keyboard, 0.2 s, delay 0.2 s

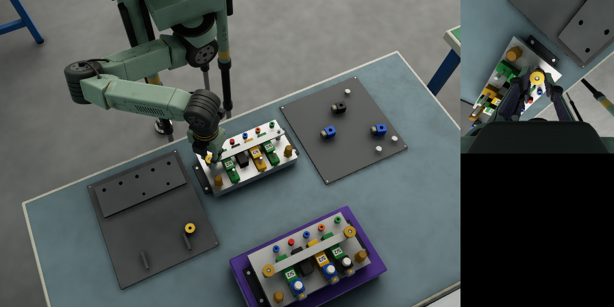R -79 1054 511, 1 100 0, -89 1 46, 25. Base. Camera 1149, -2 90 44, 100 2 0

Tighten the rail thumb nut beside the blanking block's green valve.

> a1 e25 x25
